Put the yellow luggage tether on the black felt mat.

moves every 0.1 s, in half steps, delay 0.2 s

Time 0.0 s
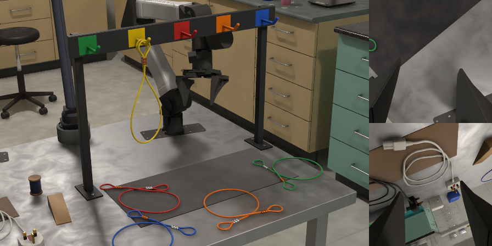C523 R364659563545577455582483554075 L508650630503592462410519540075

hold
L501500499497504494500
L501500499492508483500
L504498499487514471500
L503500497486518464500
L504500496485520460500
L503500494483520458500
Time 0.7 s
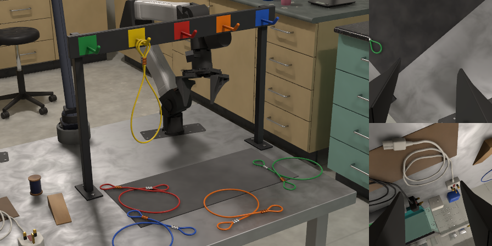C523 R364659563545577455582483554075 L508649630510590457415530543075

L503498494483520458500
L503496492485520457500
L503492492485520457500
L502490490483520455500
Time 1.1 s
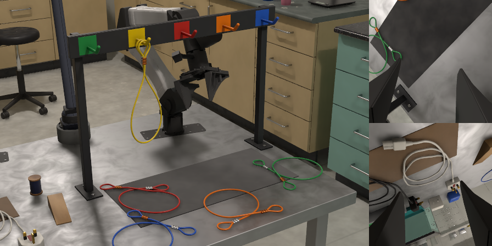C523 R364659563545577455582483554075 L508649629525581446430553547075

L502490490482518457500
L500490489482518457500
L502488487482520457500
L501486486483520455500
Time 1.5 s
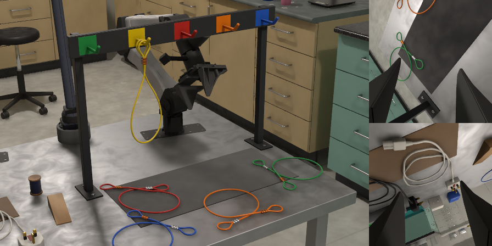C523 R364659563545577455582483554075 L509647627537567436451573548075

L499486484483520455500
L498486483483520458500
L496486481483520458500
L494486481483520458500
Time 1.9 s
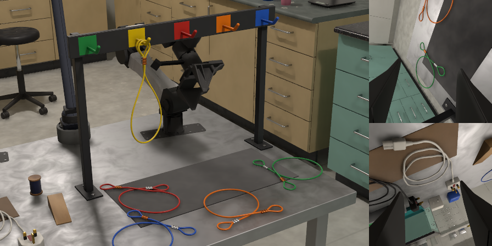C523 R364659563545577455582483554075 L509644625544550425476587544075

L492484480482520457500
L495482477482518457500
L494480476482518457500
L491478473482520457500
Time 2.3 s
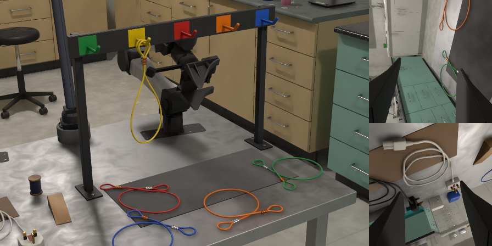C523 R364659563545577455582483554075 L508641622545531416503593536075

L490478474482520457500
L486478473482520457500
L483480472482518457500
L479478471481518455500
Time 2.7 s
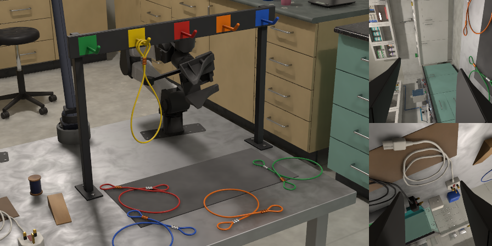C523 R364659563545577455582483554075 L507638618541511410529592525075

L477478472482518457500
L476476474482518457500
L476478474483518458500
L471478472483518458500
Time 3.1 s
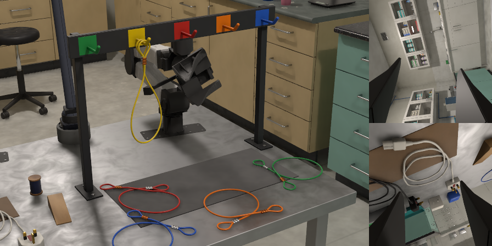C523 R364659563545577455582483554075 L504633614533492406554584511075

L471478472483518455500
L469478472483518455500
L467478473483518455500
L464480473483518458500
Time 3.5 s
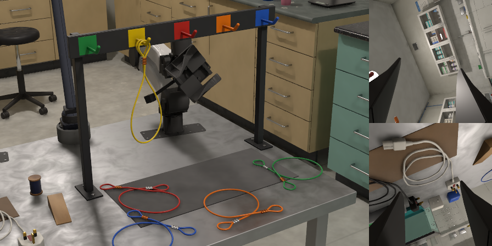C523 R364659563545577455582483554075 L500628609519475405573568497075

L463480474483518458500
L461480473483518458500
L457482471483518455500
L454484471483518455500
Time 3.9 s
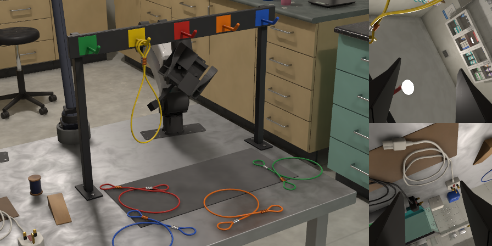C523 R364659563545577455582483554075 L495624605503463407587547483075

L450482470482518457500
L448480467480516458500
L447478470480516461500
L450480473482516465500
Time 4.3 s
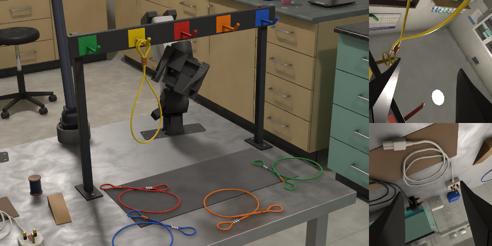C523 R364659563545577455582483554075 L487623600483457411593523472075

L463486480487512474500
L475490488
L487494495495504491500
hold
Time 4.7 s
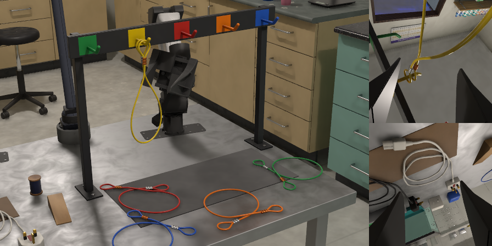C523 R364659563545577455582483554075 L480621596469454417593503464075

hold
L492488497496502498485
L482476484492502494500
L472462469486502491483
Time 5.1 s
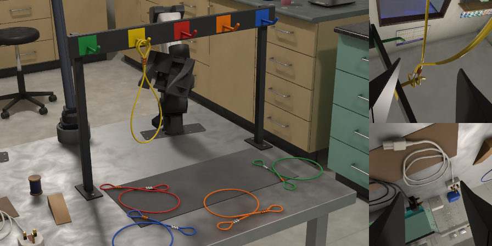C523 R364659563545577455582483554075 L480621595468454417593501463073

L466456458483502488500
L468458453483500488500
L475472461
L483482470493500495460
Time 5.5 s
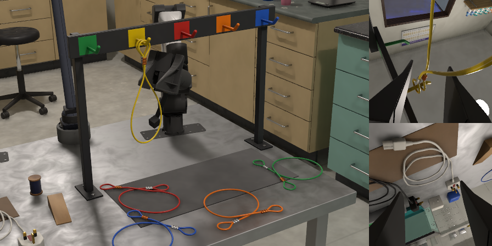C523 R364659563545577455582483554075 L475617590464451421592494462045

L489490480496500498460
L496490487497498500476
hold
L499492496
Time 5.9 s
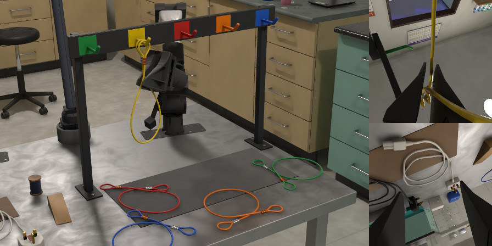C523 R364659563545577455582483554075 L472615586463450422592491462002

hold
hold
hold
hold
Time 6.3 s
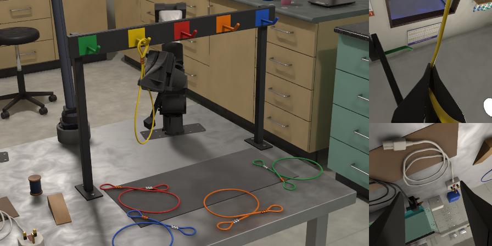C523 R364659563545577455582483554075 L472615586463450422592491462002

hold
hold
L503484492499498501500
L508474485499494501500
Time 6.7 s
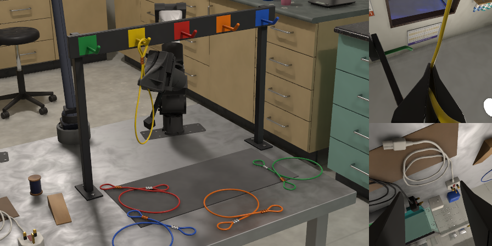C523 R364659563545577455582483554075 L472615586463450422592491462002

L517468471497490500500
L524468461497486500500
L530470453497484500500
L533476448497482500500
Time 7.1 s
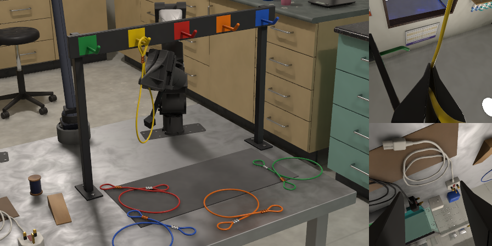C523 R364659563545577455582483554075 L474612583466450421593491465002

L536488442500484500500
L536496442500488500500
L530500456
hold
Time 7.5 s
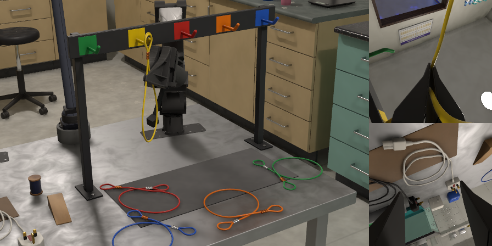C523 R364659563545577455582483554075 L478609575472449419596491472002

L510492491497496500500
hold
hold
L516522496505496490500
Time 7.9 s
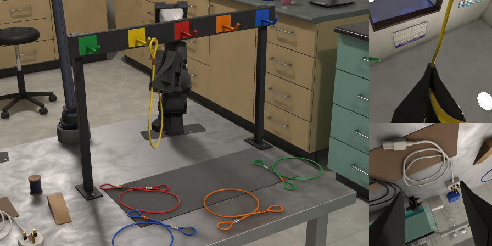C523 R364659563545577455582483554075 L481611571473450417596491474002

L526556498512496481500
L535588503521496473500
L539608507527496467500
L546614509533496465500
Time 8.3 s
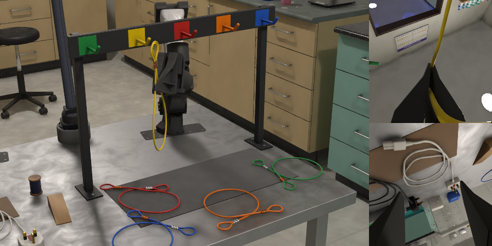C523 R364659563545577455582483554075 L484616571471456415596484475002

L552610512534498463500
L553600516533498465500
L550586522530498464500
L546572523530500464500
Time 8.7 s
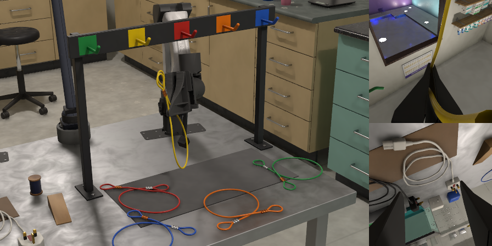C523 R364659563545577455582483554075 L492634572465479409591469473002

L544564524528500463500
L542556521528500463500
L540540517527500464500
L538526514524500464500
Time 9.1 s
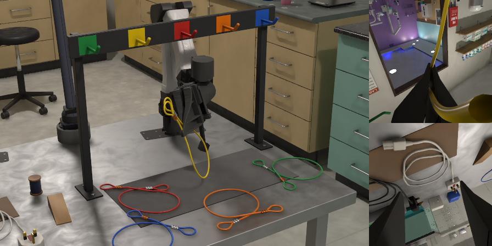C523 R364659563545577455582483554075 L499648576464505407583457465002

L535520514523500463500
L531520515523500463500
L530522518524500461500
L533522518526500463500
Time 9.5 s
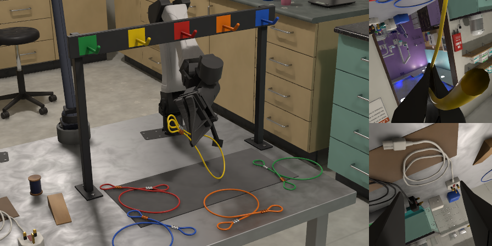C523 R364659563545577455582483554075 L504655579466527410573448457002

L535522517526500463500
L536522516527500461500
L538526514527500461500
L539536513528500463500
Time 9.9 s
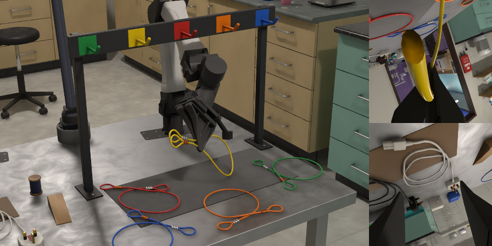C523 R364659563545577455582483554075 L509661583474548416562441448002

L538544511530502464500
L538550511527502467500
L535552508524502470500
L525556501518502478500
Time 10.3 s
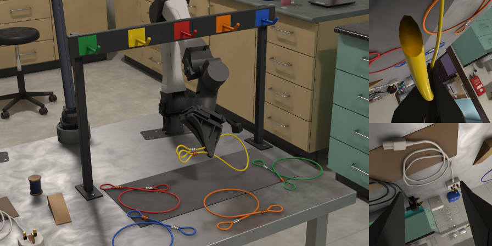C523 R364659563545577455582483554075 L516669586486565426549440437002

L516560496513502485500
L509558495507502490500
L503554497
L499542501
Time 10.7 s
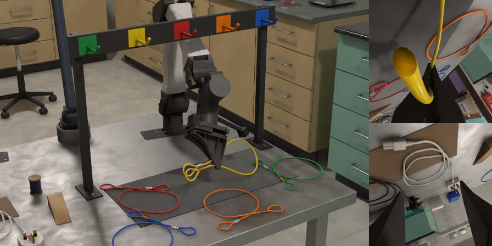C523 R364659563545577455582483554075 L520677586493572431543440432002

hold
hold
hold
hold
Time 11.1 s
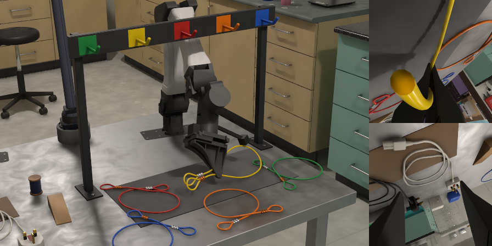C523 R364659563545577455582483554075 L520681585493573432542440432002

hold
hold
L500510503501500499526
hold
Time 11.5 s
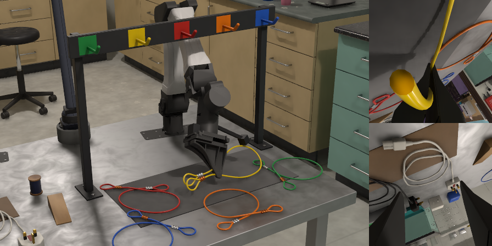C523 R364659563545577455582483554075 L520681585493573432542440432002

hold
hold
L500504503501500499522
L495490510
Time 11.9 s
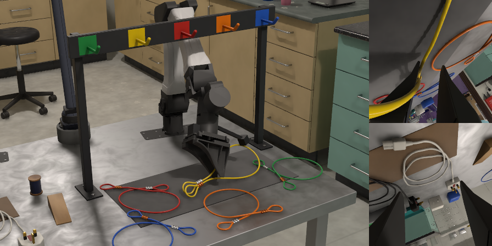C523 R364659563545577455582483554075 L520682586493573432542440432028

L488472519501500499525
L478440532
L469414540
L466398545
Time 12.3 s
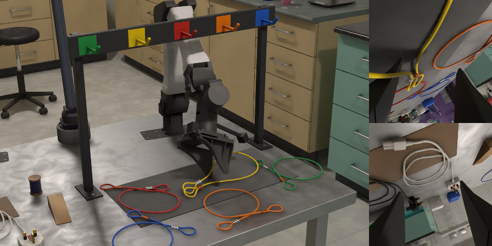C523 R364659563545577455582483554075 L518678588493574433542441431075

L470396544
L479422530
L488456517
hold
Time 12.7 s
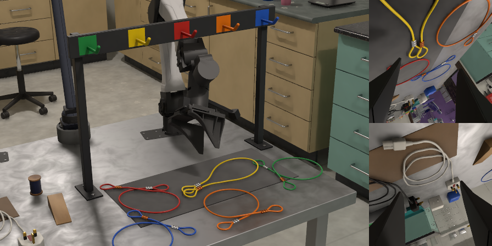C523 R364659563545577455582483554075 L513663596493573433542441431075

L499488501
hold
hold
hold
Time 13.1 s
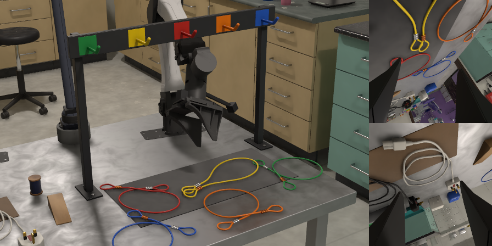C523 R364659563545577455582483554075 L512663597493574433542441431075

hold
hold
hold
hold
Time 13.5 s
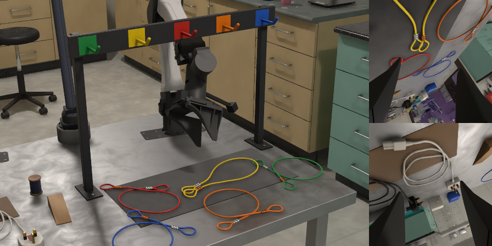C523 R364659563545577455582483554075 L512663597493574433542441431075

hold
hold
hold
hold
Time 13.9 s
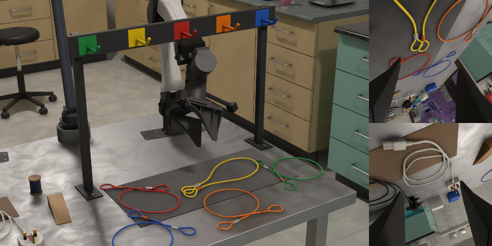C523 R364659563545577455582483554075 L512663597493574433542441431075

done
